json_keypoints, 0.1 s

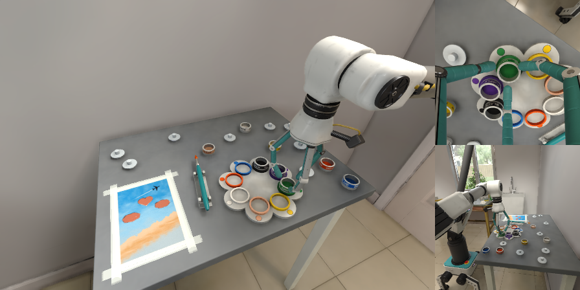R 508 -142 42, 5 1 -100, -1 100 1, 41, tips 0 -28 199, 23 13 199, -23 14 199. Base. Camera 244 174 441, 72 -31 -62, -39 -92 1
{"arm": {"points": [501.4, -142.8, 162.0, 508.0, -172.7, 42.0, 507.5, -111.3, 42.4], "thumb": [0.0, -27.7, 198.7], "index": [22.9, 13.3, 199.5], "middle": [-23.4, 13.8, 198.7]}, "base": [0.0, 0.0, 0.000]}

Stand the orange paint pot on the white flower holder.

{"arm": {"points": [509.8, -184.1, 187.6, 514.7, -224.5, 67.5, 514.1, -142.4, 67.9], "thumb": [0.0, -37.9, 199.7], "index": [33.2, 19.0, 199.5], "middle": [-32.3, 19.0, 199.7]}, "base": [0.1, 0.1, 0.000]}
